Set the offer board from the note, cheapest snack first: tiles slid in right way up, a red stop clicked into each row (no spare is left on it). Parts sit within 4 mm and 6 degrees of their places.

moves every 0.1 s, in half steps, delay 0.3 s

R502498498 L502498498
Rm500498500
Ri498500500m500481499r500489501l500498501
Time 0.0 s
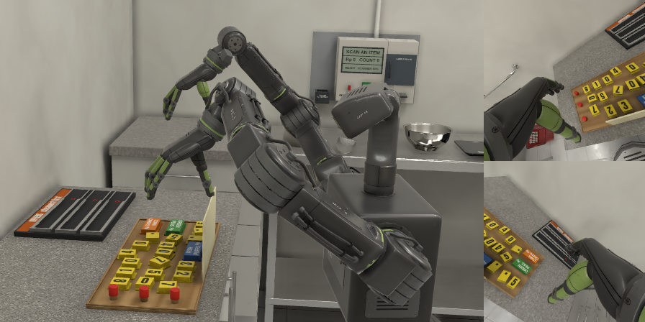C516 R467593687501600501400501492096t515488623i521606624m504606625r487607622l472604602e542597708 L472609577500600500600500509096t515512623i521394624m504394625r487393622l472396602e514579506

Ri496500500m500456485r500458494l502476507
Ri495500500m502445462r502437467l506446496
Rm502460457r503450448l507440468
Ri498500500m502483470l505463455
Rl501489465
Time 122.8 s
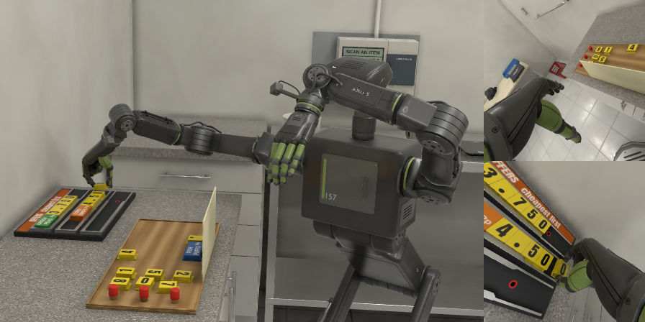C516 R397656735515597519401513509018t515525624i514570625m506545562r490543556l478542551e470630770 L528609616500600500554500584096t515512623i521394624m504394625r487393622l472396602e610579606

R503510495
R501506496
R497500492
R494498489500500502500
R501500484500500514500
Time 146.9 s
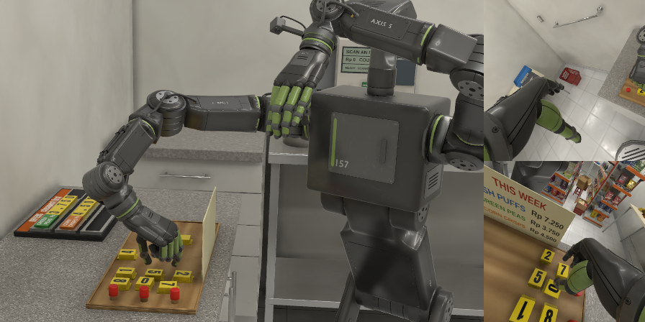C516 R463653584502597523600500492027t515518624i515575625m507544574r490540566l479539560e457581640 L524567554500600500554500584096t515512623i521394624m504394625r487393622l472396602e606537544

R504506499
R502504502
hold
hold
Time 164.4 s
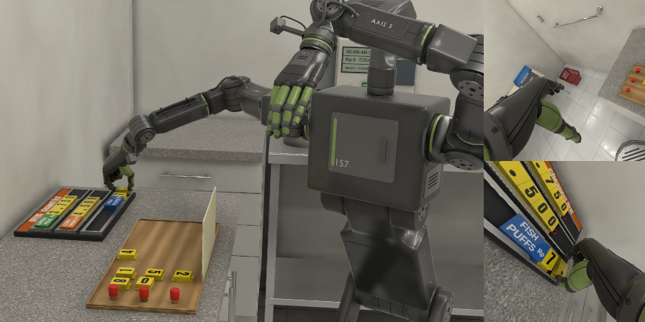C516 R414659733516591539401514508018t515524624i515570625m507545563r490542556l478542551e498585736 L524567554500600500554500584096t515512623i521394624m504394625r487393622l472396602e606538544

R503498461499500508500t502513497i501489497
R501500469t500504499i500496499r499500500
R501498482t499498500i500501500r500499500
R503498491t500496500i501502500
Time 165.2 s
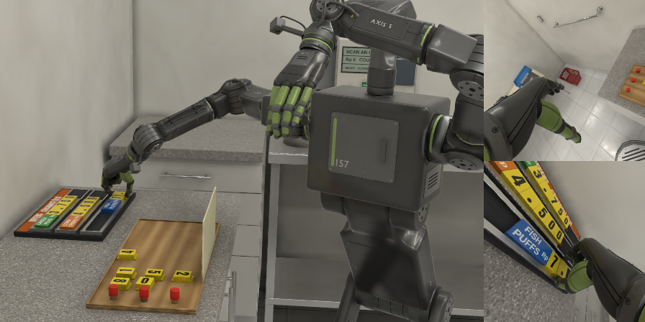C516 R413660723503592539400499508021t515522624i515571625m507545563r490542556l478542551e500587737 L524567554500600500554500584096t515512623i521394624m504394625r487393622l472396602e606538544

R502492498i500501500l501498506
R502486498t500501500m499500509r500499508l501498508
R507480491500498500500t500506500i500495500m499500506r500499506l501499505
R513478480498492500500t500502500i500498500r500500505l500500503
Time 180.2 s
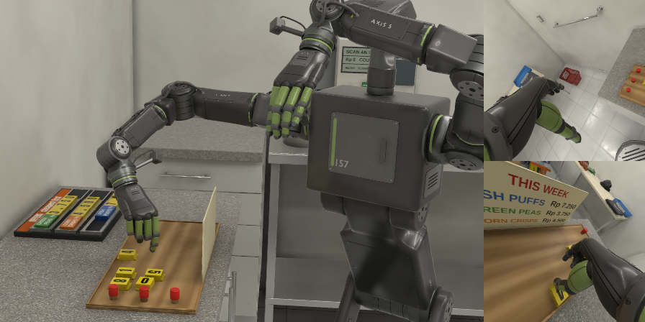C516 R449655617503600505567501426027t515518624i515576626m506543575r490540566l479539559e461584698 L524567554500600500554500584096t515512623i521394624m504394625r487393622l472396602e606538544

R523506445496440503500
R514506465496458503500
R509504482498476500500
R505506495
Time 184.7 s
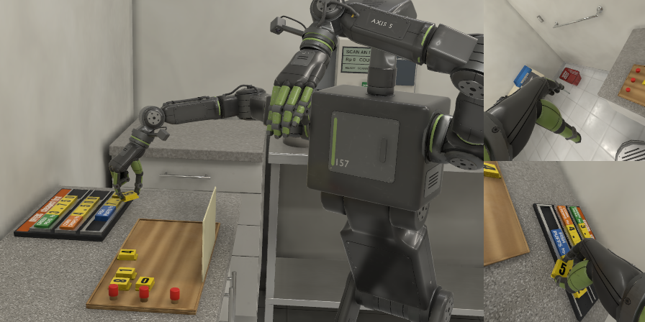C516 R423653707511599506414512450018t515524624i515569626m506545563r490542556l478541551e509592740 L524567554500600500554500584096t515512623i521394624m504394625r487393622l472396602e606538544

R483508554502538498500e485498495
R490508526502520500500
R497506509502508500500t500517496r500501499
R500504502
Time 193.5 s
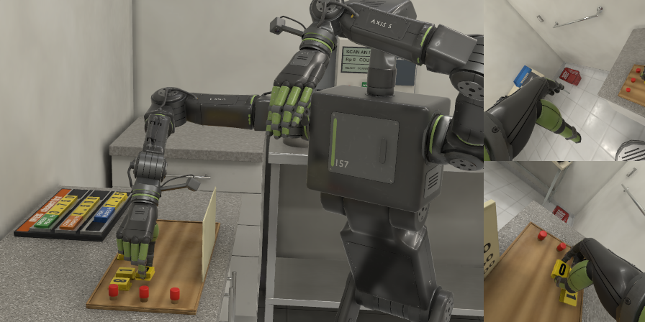C516 R453656587502600500485500401018t515523624i516568625m507543570r490540562l479540556e456586684 L524567554500600500554500584096t515512623i521394624m504394625r487393622l472396602e606538544

R475494612502532500500
R473498616504534499500t501518496m500500497r500501498l500501498
R473498616504534499500e565512584
R473498614504534499500e568520575
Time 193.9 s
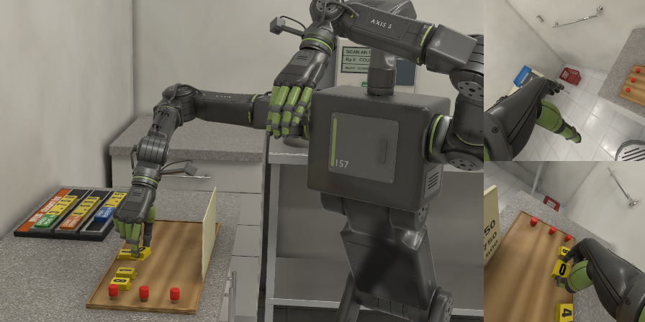C516 R448651604502600501468502405018t515523624i515568625m507544566r490540559l479540553e462586701 L524567554500600500554500584096t515512623i521394624m504394625r487393622l472396602e606538544

R473498614504534497500m500502499r500501499
R473498616504534497500
R473498616504534497500
R473496616504534497500
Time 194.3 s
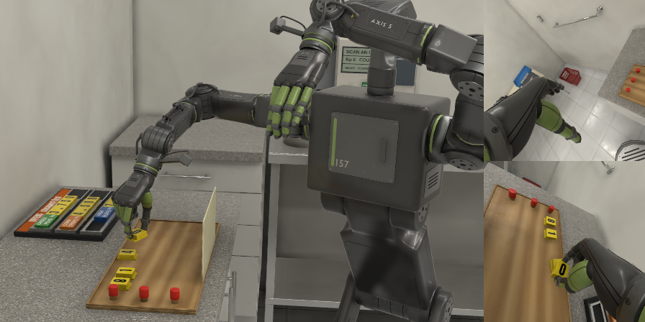C516 R441651630503600503444504417018t515523624i515568625m507544563r490541557l478541552e477589720 L524567554500600500554500584096t515512623i521394624m504394625r487393622l472396602e606538544

R472496617502532500500e565506537
R472498617502532500500e560510530
R473498614504534497500e551504524
R471498615504534497500
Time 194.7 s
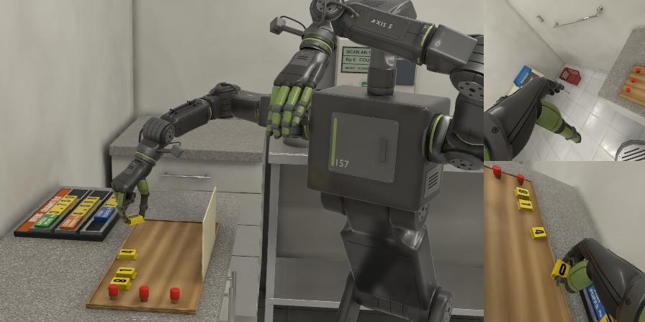C516 R435651656506600503425507435019t515523624i515568625m507545563r490542556l478541551e492590733 L524567554500600500554500584096t515512623i521394624m504394625r487393622l472396602e606538544

R472498617502534498500
R472498617502534498500
R471496615502534498500e519500507
R471496615502534498500e513506504
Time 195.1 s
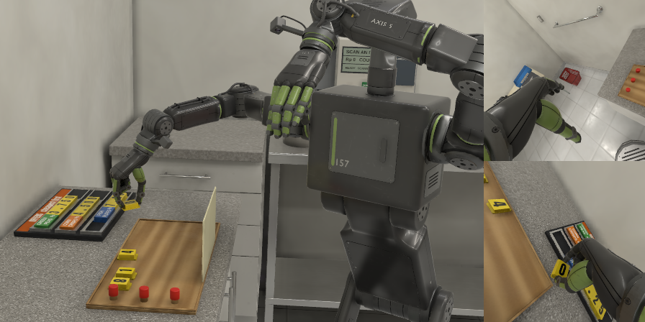C516 R428651682508600503411509456019t515523624i515568625m507545563r490542556l478541551e504591738 L524567554500600500554500584096t515512623i521394624m504394625r487393622l472396602e606538544

R472498617501534496500e504502501
R473502612502532498500e491502497
R475506602502530498500e489506496
R481510578502524498500
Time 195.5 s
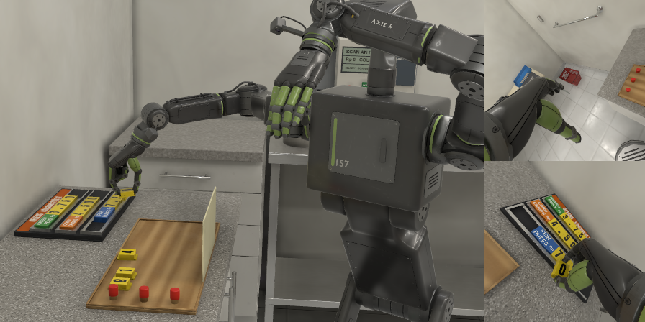C516 R422651704511599502403511478019t515523624i515568625m507545563r490542556l478541551e509591740 L524567554500600500554500584096t515512623i521394624m504394625r487393622l472396602e606538544

R487514555502516500500
R493514530502510500500
R497512509
R500508500
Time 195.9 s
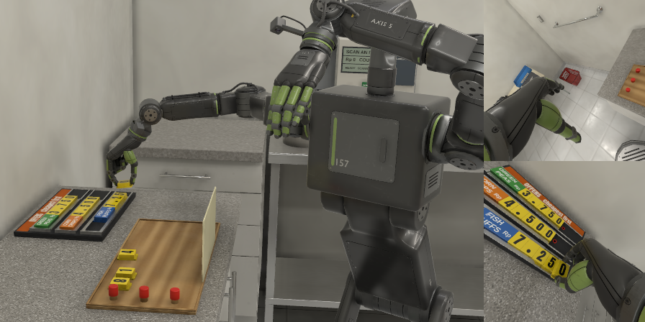C516 R415653730514599499401514503019t515523624i515568625m507545563r490542556l478541551e508592740 L524567554500600500554500584096t515512623i521394624m504394625r487393622l472396602e606538544

R502504498500500502500
R502502498
hold
hold
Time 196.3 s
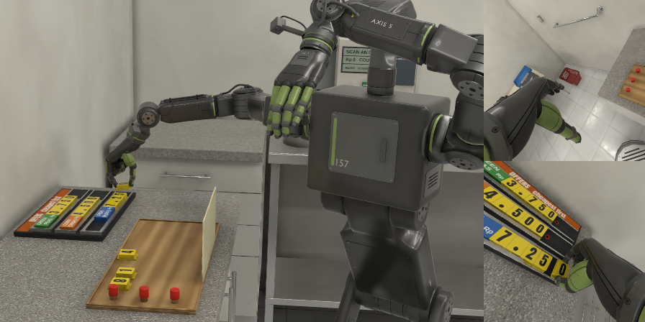C516 R414656734514599499401514508019t515523624i515568625m507545563r490542556l478541551e506593739 L524567554500600500554500584096t515512623i521394624m504394625r487393622l472396602e606538544

hold
hold
hold
R501498496
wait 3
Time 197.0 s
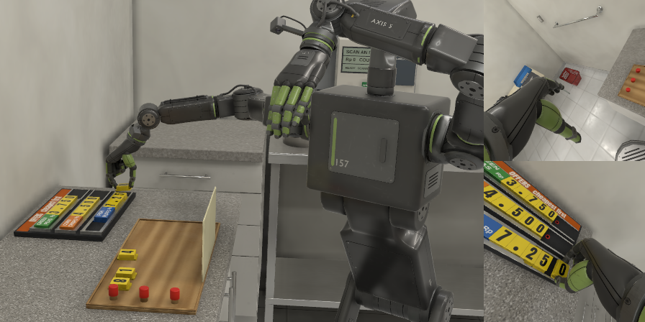C516 R414656734514599498401514508019t515523624i515568625m507545563r490542556l478541551e507593739 L524567554500600500554500584096t515512623i521394624m504394625r487393622l472396602e606538544

R500504500
R500510498498500498500
R499510496
R499506494
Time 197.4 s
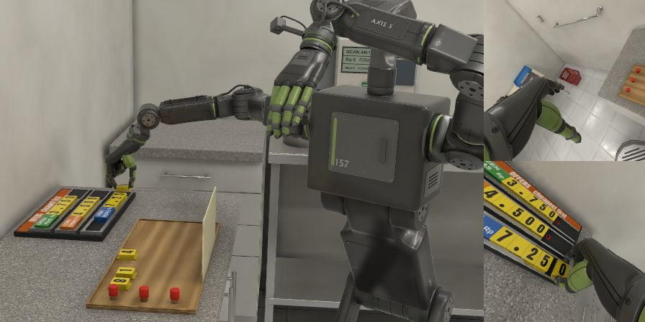C516 R414657734514599499401514508019t515523624i515568625m507545563r490542556l478541551e506593739 L524567554500600500554500584096t515512623i521394624m504394625r487393622l472396602e606538544

R497502492
R496498489500500502500
R501500482503500516500
R508502474503500528500
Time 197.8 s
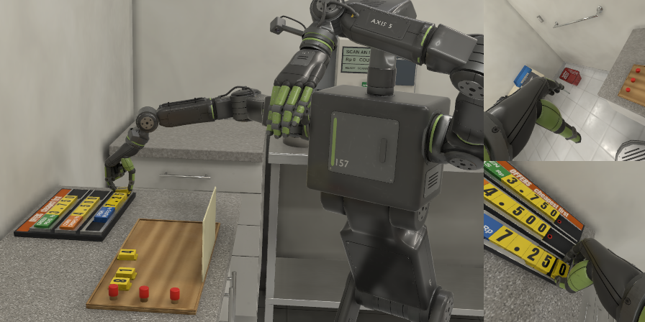C516 R413659733514599497401515508019t515523624i515568625m507545563r490542556l478541551e505594739 L524567554500600500554500584096t515512623i521394624m504394625r487393622l472396602e606538544

R507500460501500520500
R504500451
R500498453
R500498464500500500500t500514497i502488497r500501500
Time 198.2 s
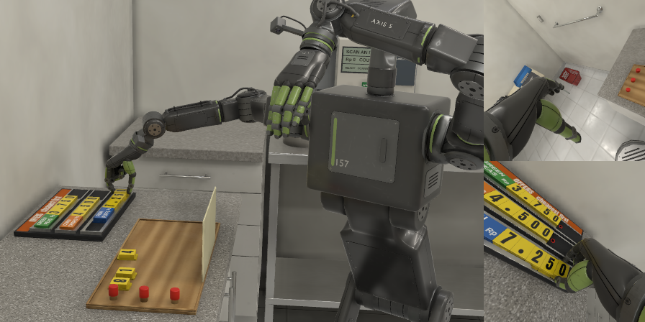C516 R413660729502600499400502508019t515522625i515568625m507545563r490542556l478541551e510595740 L524567554500600500554500584096t515512623i521394624m504394625r487393622l472396602e606538544

R500498476t500505499i501496499
R502498487t500499500i500501500r500499500
Rt501497500i500503500r500499500
R502498498t500495500i500504500
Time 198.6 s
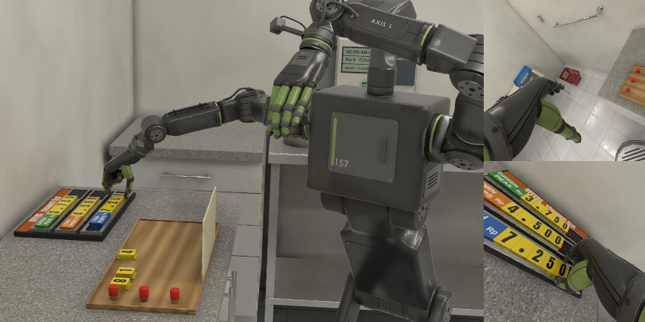C516 R413660720501600499400501508019t515522625i515568625m507545563r490542556l478541551e509595740 L524567554500600500554500584096t515512623i521394624m504394625r487393622l472396602e606538544

Rt500495500i500506500m500499505r500500503l500499501
Rt500498500i500506500m500498507r500499504l500498505
R502496502m500498507r500499507l500499504
R502494512i500501500m500500506e506508501
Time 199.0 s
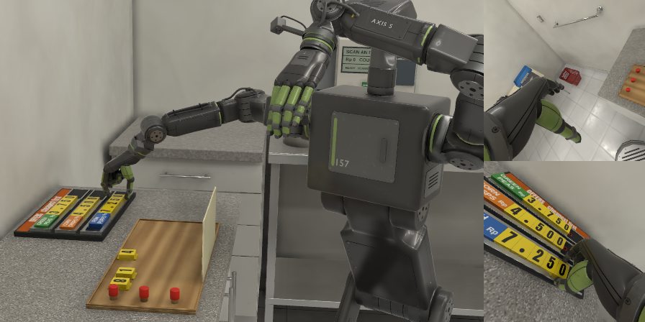C516 R413660719501600499400501508025t515518625i515572625m507545563r490542557l478541551e509595740 L524567554500600500554500584096t515512623i521394624m504394625r487393622l472396602e606538544

R504492524i500499500m500500505r499500504l500500502
R509494531
R516494532r500500502
R526496520l501500502
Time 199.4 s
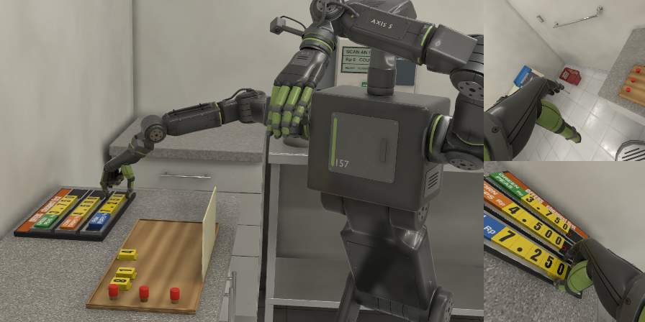C516 R413660720501600499400501508028t515517625i515577625m507543571r491540563l478540556e509595740 L524567554500600500554500584096t515512623i521394624m504394625r487393622l472396602e606538544

R536500506
R530502495
R518504489l500500501
R508504478l500499501
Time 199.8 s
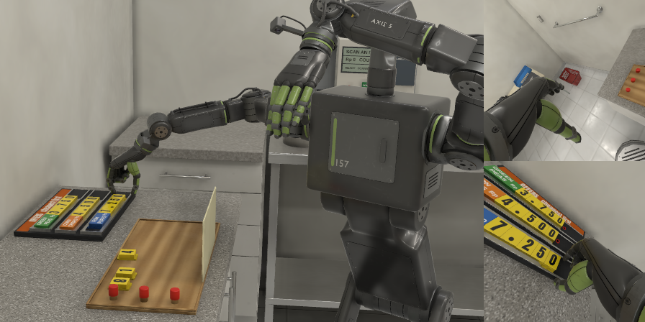C516 R417659726501600499400501508027t515517625i515576625m507543574r490540566l478540558e513595741 L524567554500600500554500584096t515512623i521394624m504394625r487393622l472396602e606538544

R500500467
R498498466
R498498468
R499498474
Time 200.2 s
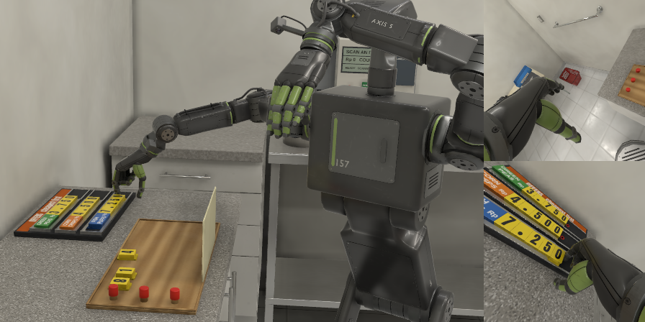C516 R420660723500600499400501508027t515517625i515576625m507543574r490540566l479539559e517595742 L524567554500600500554500584096t515512623i521394624m504394625r487393622l472396602e606538544

R501498480
R502498486
R501498492
R500496498
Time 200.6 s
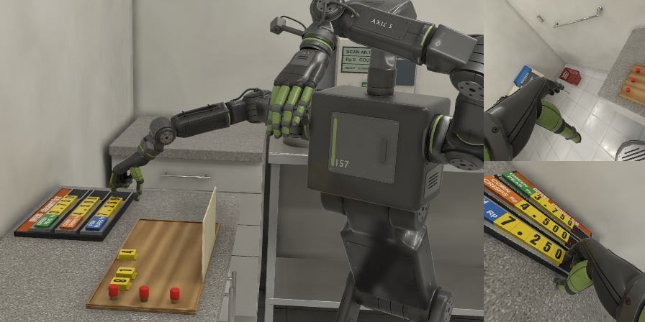C516 R420660717501600499400501508027t515517625i515576625m507543574r490540566l479539560e515595741 L524567554500600500554500584096t515512623i521394624m504394625r487393622l472396602e606538544

R501496504
hold
R502498502
hold
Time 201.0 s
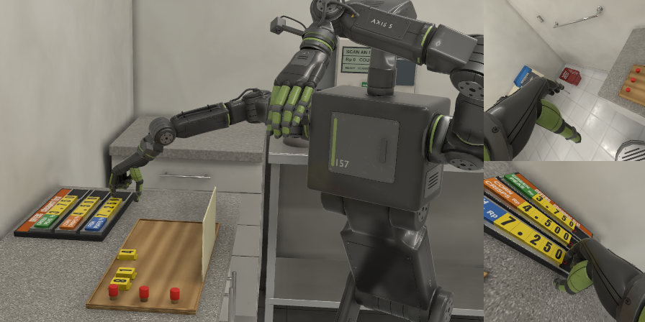C516 R420660716501600499400501508027t515517625i515576625m507543574r490540566l479539560e514595741 L524567554500600500554500584096t515512623i521394624m504394625r487393622l472396602e606538544

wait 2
R502488500
R502476498t500505500i500495500e504498501
R505466491500498500500e504496501
R504460477500494500500t500505500
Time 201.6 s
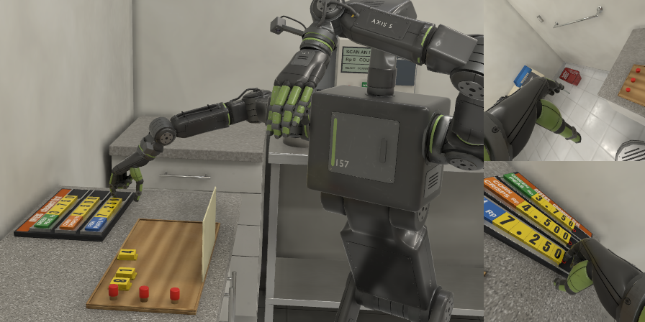C516 R420660716501600499400501508027t515517625i515576625m507543574r490540566l479539560e514595741 L524567554500600500554500584096t515512623i521394624m504394625r487393622l472396602e606538544

R508464452500486500500
R512474427500478500500t501507499i501493499m500500499r500500499l500501499
R514484404500470500500t500503500i500497500m499500500r499500500l501500500
R515494388500466500500t500509498i501492498m500500498r500500498l500500499e468502491
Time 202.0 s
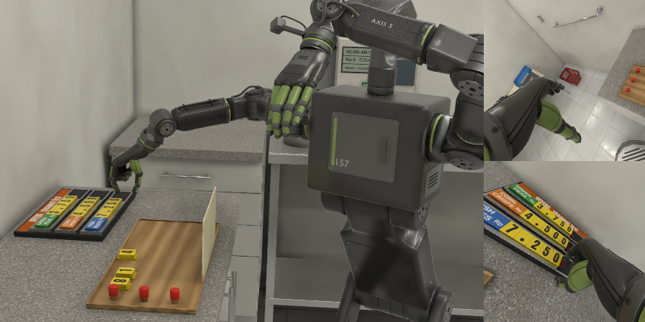C516 R420653713501600499400501504020t515522625i515571625m507543574r490540566l479539560e515594741 L524567554500600500554500584096t515512623i521394624m504394625r487393622l472396602e606538544

R516498382500464500500t500498500i500502500m500500501r500500501l500500501e459506487
R516498382500464500500i500503501r500500501e453504484
R516498382500464500500t500495501
R518498381500464500500
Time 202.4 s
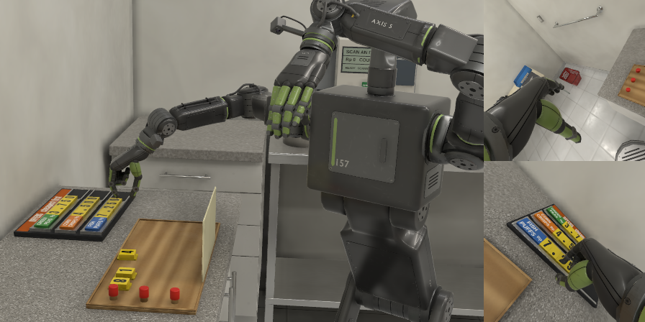C516 R423651691501600499402501481010t515529624i516565624m506543573r490540565l479539559e510592740 L524567554500600500554500584096t515512623i521394624m504394625r487393622l472396602e606538544

R518498381498464500500
R518498381498464500500e432500461
R516498382500464500500
R516496382500464500500
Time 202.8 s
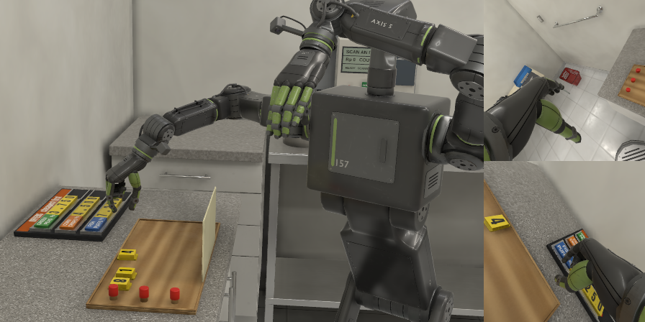C516 R427651665501600500411501455017t515524624i515570626m506543574r490540566l478539560e498592736 L524567554500600500554500584096t515512623i521394624m504394625r487393622l472396602e606538544

R518498383500464500500
R518498383498464500500
R516498383498464500500
R516496383500462500500
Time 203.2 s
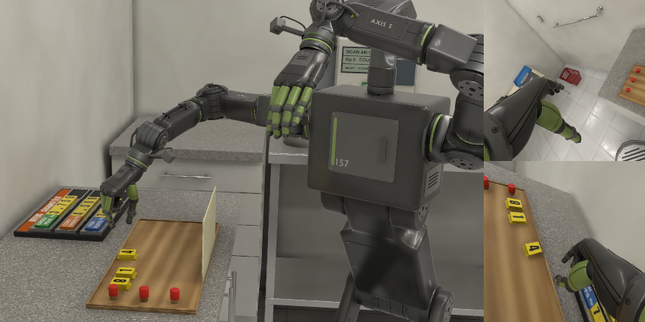C516 R430651642502600500425501434017t515524624i516570626m506543574r490540566l478539560e482590725 L524567554500600500554500584096t515512623i521394624m504394625r487393622l472396602e606538544

R518496383500464502500
R518496383498464502500
R519496385498464500500
R517496385498464500500e463488395 Le498500502
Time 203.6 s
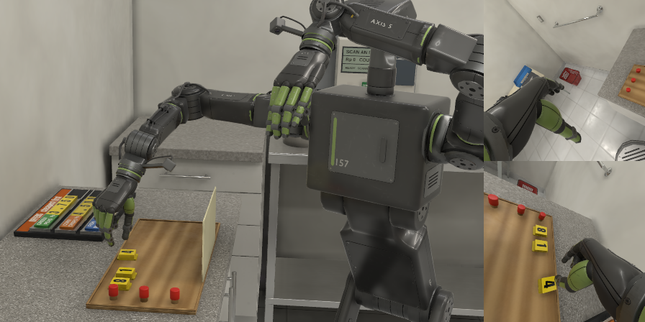C516 R434651612502600501449502414017t515524624i516570626m506543574r490540566l478539560e466587708 L524567554500600500554500584096t515512623i521394624m504394625r487393622l472396602e606538544

R517498387498466500500
R515500398498468500500
R515504420498474500500
R511506445500482502500
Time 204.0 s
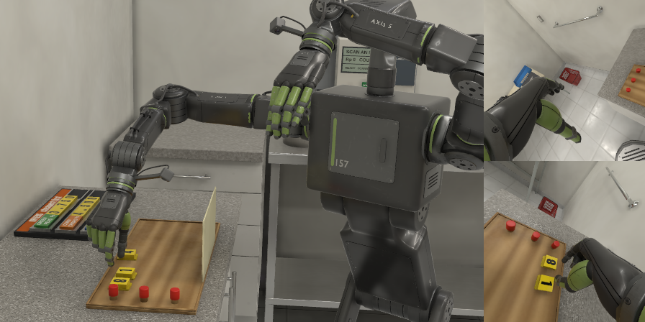C516 R437652586502600501475501403017t515524624i516570626m506543574r490540566l478539560e456584685 L524567554500600500554500584096t515512623i521394624m504394625r487393622l472396602e606537544

R505506471
R505504491498498500500
R504502499
R502502502
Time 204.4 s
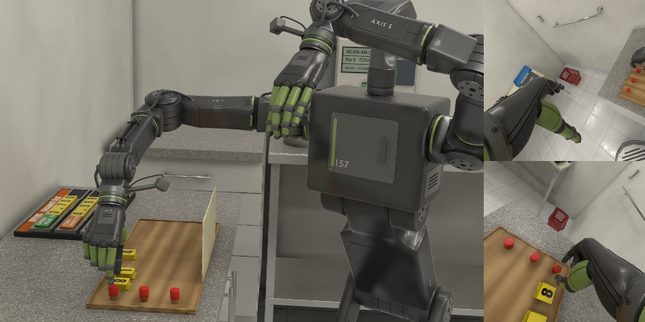C516 R439653571502600501491501400017t515524624i516570626m506543574r490540566l478539560e454585667 L524567554500600500554500584096t515512623i521394624m504394625r487393622l472396602e606537544

hold
hold
hold
hold
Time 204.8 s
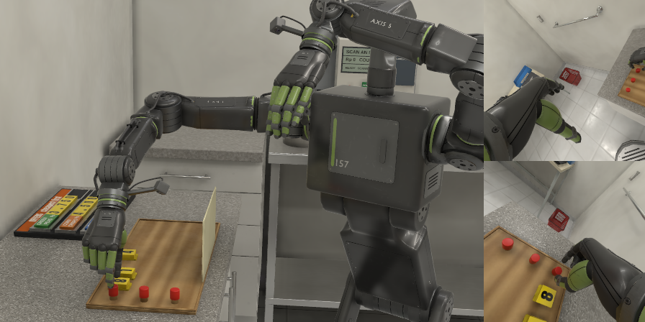C516 R439655570502600500492501400017t515524624i516570626m506543574r490540566l478539560e454586665 L524567554500600500554500584096t515512623i521394624m504394625r487393622l472396602e606537544

hold
hold
hold
R505498503
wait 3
